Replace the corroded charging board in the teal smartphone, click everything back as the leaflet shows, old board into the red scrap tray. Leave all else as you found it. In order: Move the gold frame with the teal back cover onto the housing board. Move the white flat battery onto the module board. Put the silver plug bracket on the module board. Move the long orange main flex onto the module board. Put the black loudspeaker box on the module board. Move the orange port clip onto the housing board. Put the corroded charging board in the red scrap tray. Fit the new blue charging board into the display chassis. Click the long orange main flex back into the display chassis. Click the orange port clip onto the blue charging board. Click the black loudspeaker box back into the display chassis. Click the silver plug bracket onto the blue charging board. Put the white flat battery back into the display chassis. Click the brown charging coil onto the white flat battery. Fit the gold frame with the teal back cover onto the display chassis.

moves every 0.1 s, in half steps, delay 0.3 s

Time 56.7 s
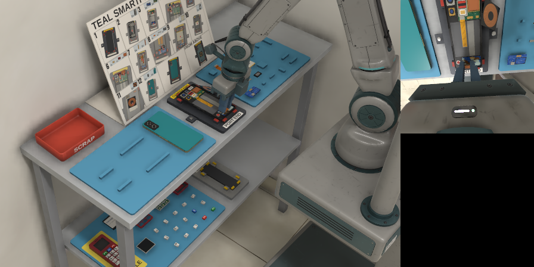C543 R527773564489599508562500579012e582644543

R490496485
R477496467
R465494451
R454494434
R447494425
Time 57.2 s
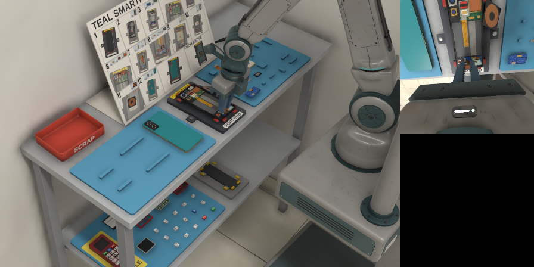C543 R526773562489599508562500579012e581644541

R442496420
R442498418
R442502418
R444508419
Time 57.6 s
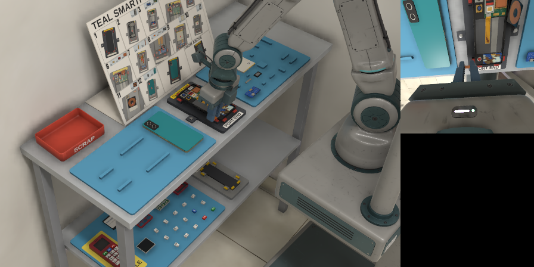C543 R516772549489599508562500579012e576645536

R444516423
R449524429
R459526443e457526482
R472524462
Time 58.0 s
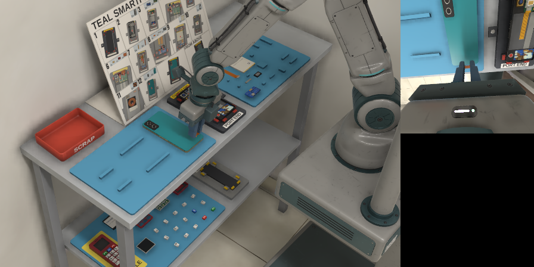C543 R505773533490599508562500579012e567649529

R485518480
R495512491
R500510498
R500510500
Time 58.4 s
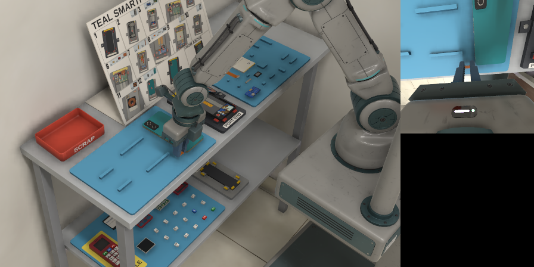C543 R497778522489599508562500579012e560654526

R500510500
R500508500
hold
R502502502500498500510
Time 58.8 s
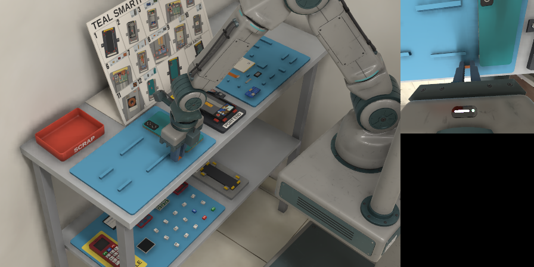C543 R497780522489599508562500579012e559655526

R502502502500500500507
R500502500500500500500
hold
hold
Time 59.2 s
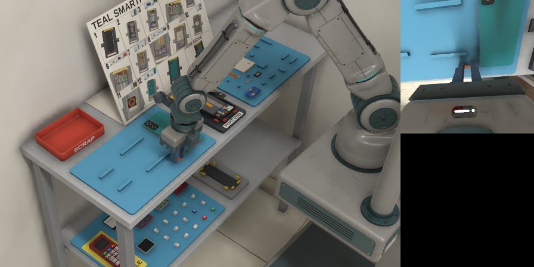C543 R497781522489599508561500579022e559655526

hold
hold
hold
hold
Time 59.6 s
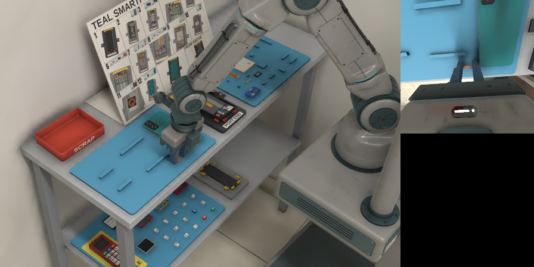C543 R497781522489599508561500579019e559655526

hold
R500490500
R500478502
R503474506
R510478513
R520480527498500498500
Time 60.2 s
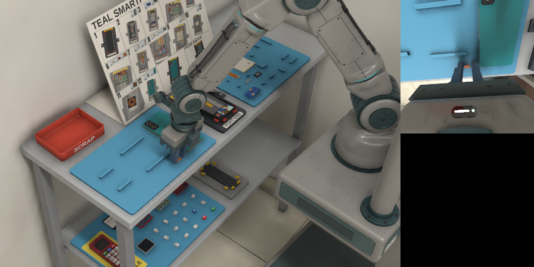C543 R497779522489599508561500579019e560654526

R531478544497500496497
R543478562495500495500
R553482573495500493500
R558488580495500493500
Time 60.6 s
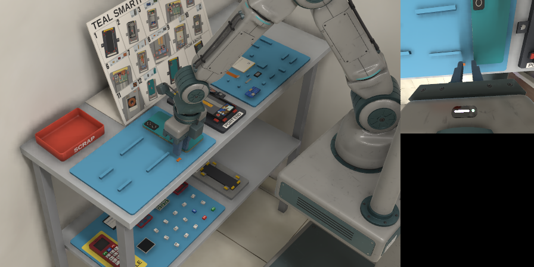C543 R500774527490599507561501579019e565651529

R558494582495500495497
R558500582495500495500
R558504580497500492500
R558506578497500492500
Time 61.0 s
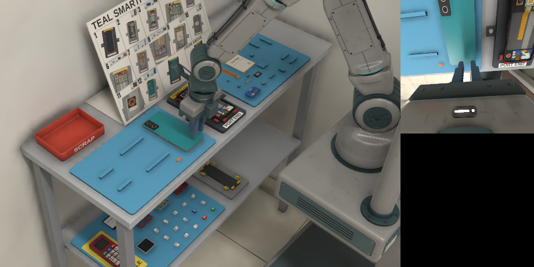C543 R511772542494600504561501579013e573647537

R553508573497500494500
R543508560495500497500
R531508544497500496500
R518506526
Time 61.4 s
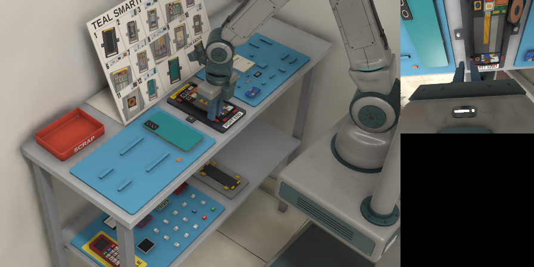C543 R523773558498600501561500579013e578646545

R510506513
hold
hold
hold
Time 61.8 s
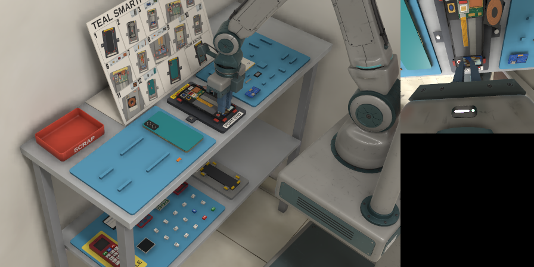C543 R527774564500600500561501579013e579646548

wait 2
R500506500
R500512500500502498500
R500512500
R500508500
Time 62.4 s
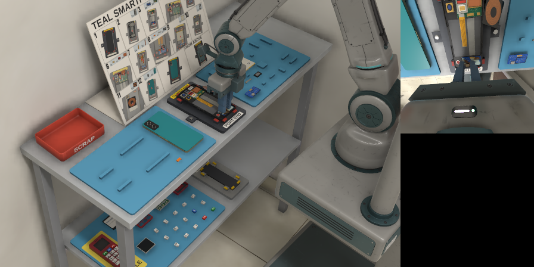C543 R527775564500600500561500579013e578646548

hold
hold
hold
R500500502500500500487
